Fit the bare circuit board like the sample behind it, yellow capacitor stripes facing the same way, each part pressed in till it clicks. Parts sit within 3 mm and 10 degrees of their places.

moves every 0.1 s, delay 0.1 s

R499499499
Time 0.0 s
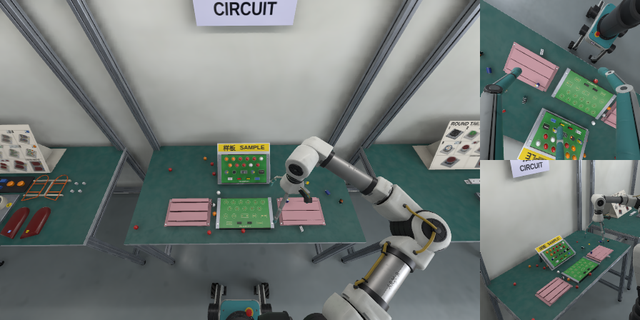C554 R546693337500600500400500500175t500404700i583548700m417548700e619634289

R499496499
R499489498e500503501
R499479498501500500500e499505501
R498475498e499501501
R499475498e499495499
R499476498e497489498
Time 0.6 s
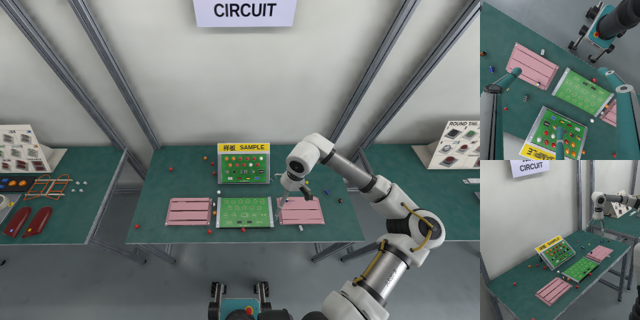C554 R546690339500600501400500500175t500404700i583548700m417548700e619637292

R499475499e498487498
R498473500e497485498
R499472499e497484499
R499476499e498485498
R499476499e498487499
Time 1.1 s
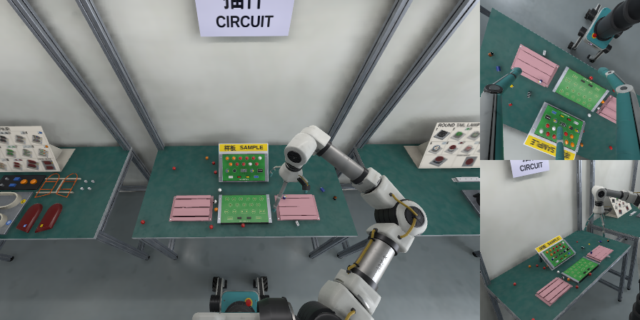C554 R546691349500600501400500500175t500404700i583548700m417548700e617643302

R499479500e497490499
R499483500e498491499
Re499498500
hold
hold
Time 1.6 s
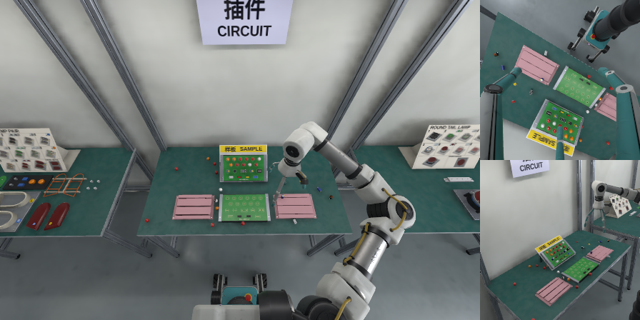C554 R546693355500600500400500500175t500404700i583548700m417548700e616648308

R499499499499500500500
hold
hold
R498498499
R498499499
R495500498500499501500
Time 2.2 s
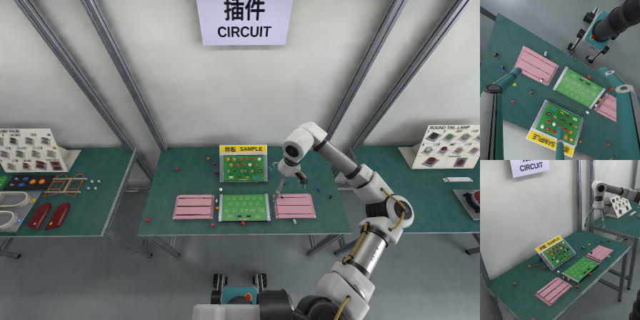C554 R546693354500600499400500500175t500404700i583548700m417548700e615648308

R492503496499497504500
R487505494498495506500
R483507493497493509500e506508495
R477508491497492512500e505506495
R473509489496491515500e506508494
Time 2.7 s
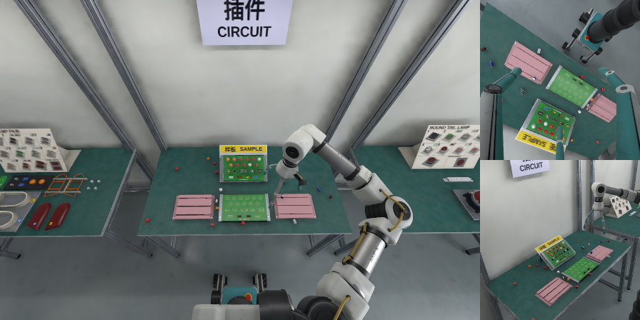C554 R541696352492600497401492494175t500404700i583548700m417548700e616650308

R468509487495490518500e507510493
R464509485495490521500e509512491
R461506485495491524500e510514490
R459503485495492527500e511514488
R457498488496494529500e511515487
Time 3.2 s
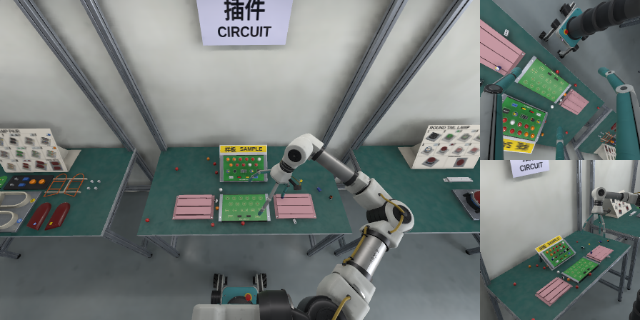C554 R524699346464592486409462482175t500404700i583548700m417548700e618654305

R456494492497496531500e512514486
R457490496497500533500e512515485
R461487504497504534500e513518483
R467484514498509534500e513517482
R474485525499514533500e513517481
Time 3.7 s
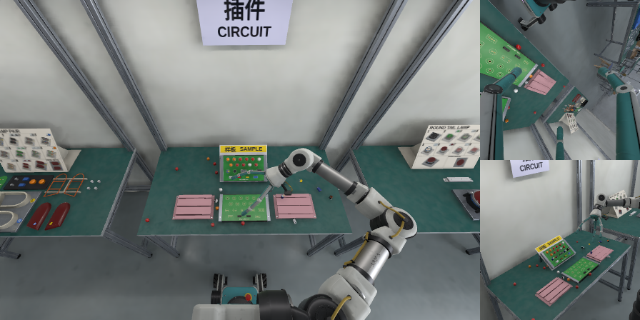C554 R503694345426565481437424483175t500404700i583548700m417548700e622660301

R484489537499520531500e513516480
R495496548498525527500e513517479
R503505554492531524500e511516481
R500510549475534522500e506518487
R489515538454533523500e500521495
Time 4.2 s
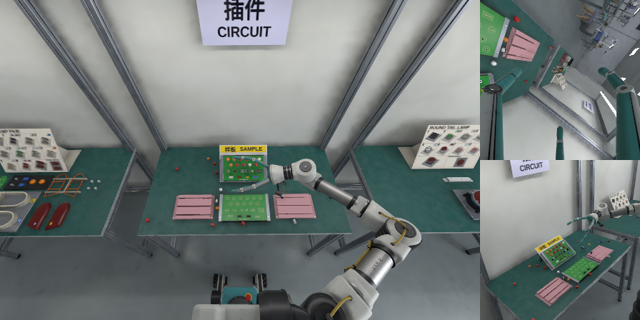C554 R497690365404528509472404503175t500404700i583548700m417548700e627666294

R479521526436530525500
R476531519427528526500
R483538519428527524500
R499541524438526519500e495518500
R515541529450525513500e500509496
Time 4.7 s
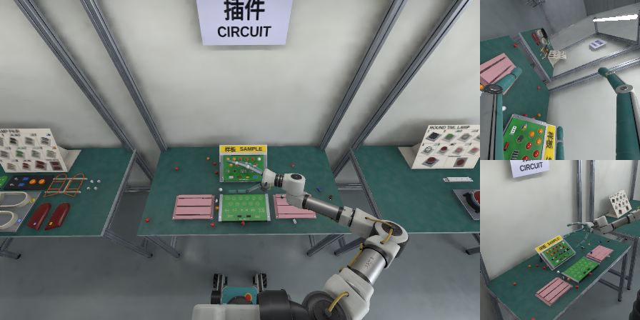C554 R491701379407515533521450584175t500404700i583548700m417548700e625675294

R526543529458524508500e503503494
R529549522460523505500
R526555512461521501500e503502495
R517555504468516493500e498501503
R505547498479508482500e492498512
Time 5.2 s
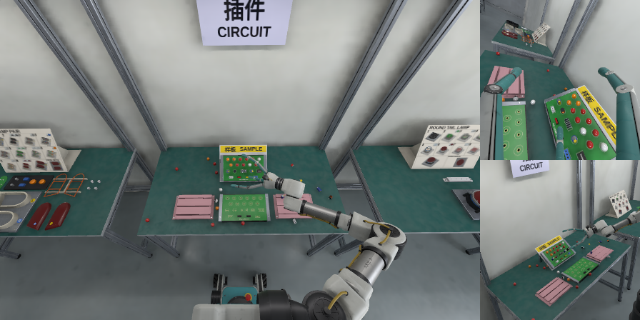C554 R503724391419533548554511583175t500404700i583548700m417548700e624678293

R496536495488500474500e486496520
R493526491493494470500e483493524
R494521486495491470500e483494523
R498517482495489470500e483492523
R502513479494487472500e483492521
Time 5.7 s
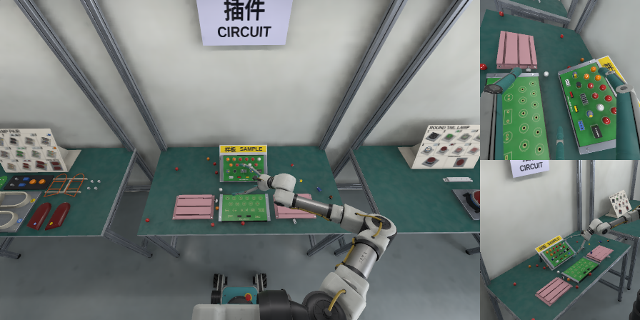C554 R504742387438568539555503583175t500404700i583548700m417548700e619677301

R504509476494486473500e483491520
R506506474494485475500e483491519
R508503473494485476500e483493518
R510500474493485477500e485492516
R510497475493485479500e485492515
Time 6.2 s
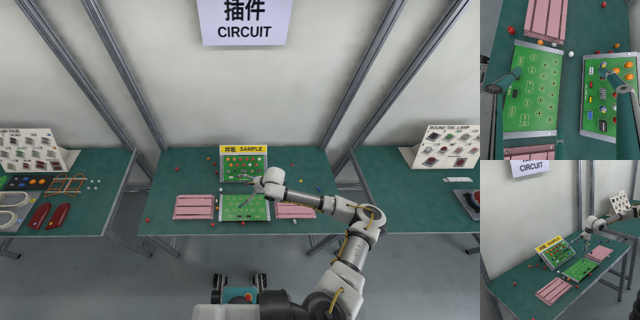C554 R508747375463590521535493593175t500404700i583548700m417548700e612674309

R511494477494486481500e487492513
R511493478494486483500e487494512
R511492480494487484500e488494511
R510491482495488486500e490494509
R509491484496490488500e492495507
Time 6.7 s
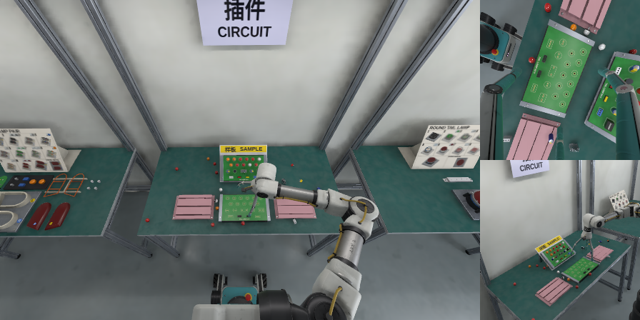C554 R515746365485599507512495599175t500404700i583548700m417548700e606671315

R508491486496491490500e493496506
R507492489497493491500e494497505
R505494492497495493500
R503496495498496495500
R501497497
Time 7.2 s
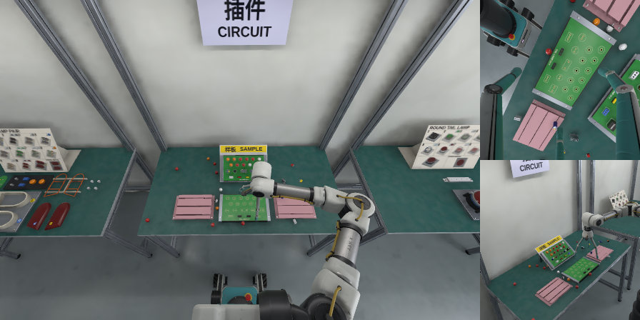C554 R520743359498600501500499600175t500404700i583548700m417548700e603669318

hold
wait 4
R499498498
R498498498
hold
hold
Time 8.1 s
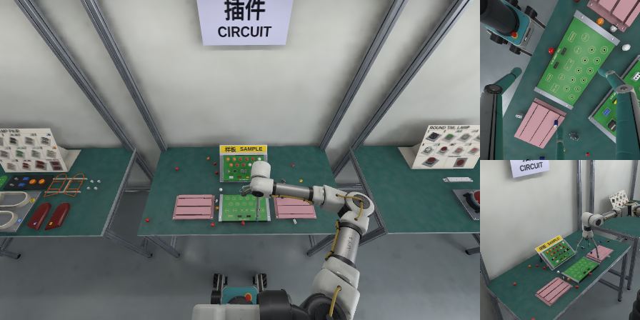C554 R520742359500600500499500600175t500404700i583548700m417548700e602668318

hold
Rt500502500i498499500m502499500
Rt500508500i493496500m507496500
Rt500512500i490494500m510494500
Rt500511500i490494500m510494500
Rt500511500i490495500m510495500
Rt500511500i490495500m510495500
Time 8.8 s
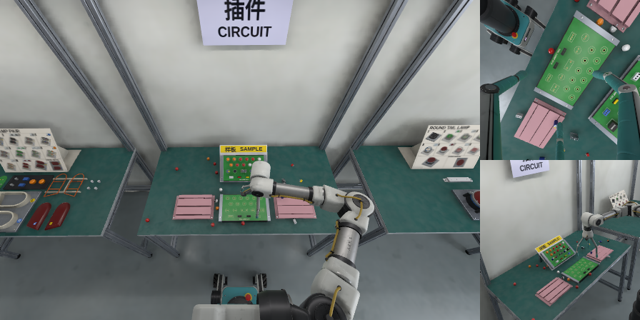C554 R520742359500600500499500600152t500417700i571541700m429541700e602668318

Rt500511500i491495500m510495500
Rt500511500i491494500m509494500
Rt500511500i491494500m509494500
Rt500511500i490494500m509494500
Rt500511500i490494500m510494500
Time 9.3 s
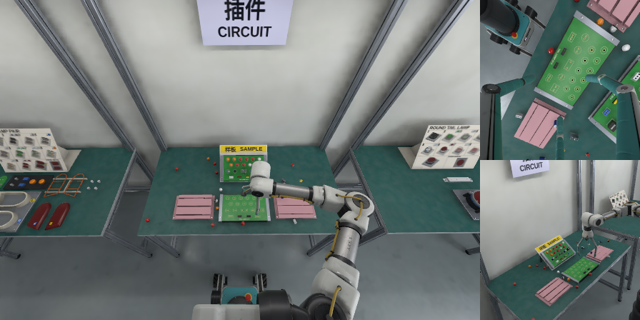C554 R520742359500600500499500600117t500436700i557532700m444532700e602668318

Rt500511500i490494500m510494500
Rt500511500i490494500m510494500
Rt500512500i490494500m510494500
Rt500512500i490494500m510494500
Rt500512500i490494500m510494500
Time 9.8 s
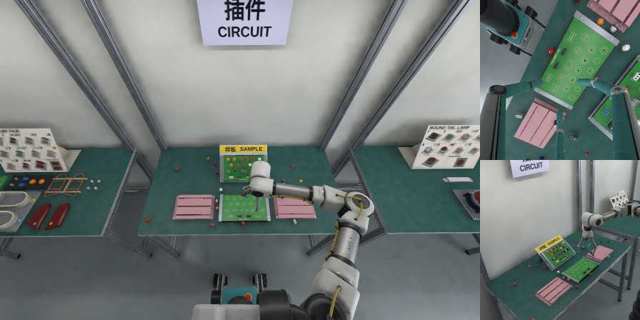C554 R520742359500600500499500600080t500454700i541523700m459523700e602668318

Rt500509498i488493498m512493498
Rt500501500i499500500m501500500
Rt500503499i496498499m504498499
Rt500500501i501501501m499501501
hold
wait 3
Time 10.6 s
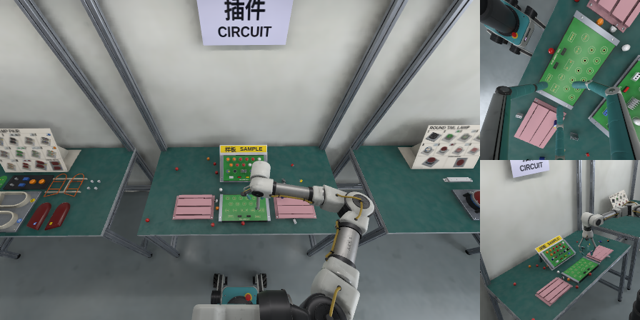C554 R520742359500600500499500600059t500464700i531518700m469518700e602668318

R510496500502502501500t500505500i496497500m504497500
R522494502504504502500t500511500i491495500m509495500
R539495504507506504500t500512500i489494500m511494500
R550500506509507505500t500504499i495497499m505497499
R559505508510508506500t500518494i477487492m522487492
R562508508510509506500t500503500i497498500m503498500
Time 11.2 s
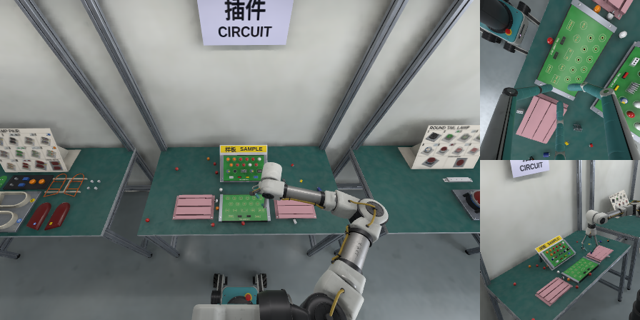C554 R531741361496600507505493600036t500475699i521512699m479512699e614668310

R562509509510510507500t500512497i485491495m515491495
R561510509510510507500t500493503i509505504m491505504e539497443
R561511509510509507500t500495502e534494444
R561512509510509507500i510506504
R562512509510509508500
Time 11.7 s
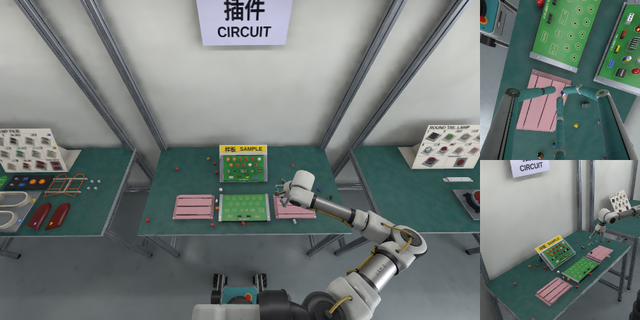C554 R558746367488597523521480596023t500480699i515508698m485509698e631669286

R562513510510509508500
R562513510510508508500
R560515510510508509500
R560515511510508509500
R560516512509509509500
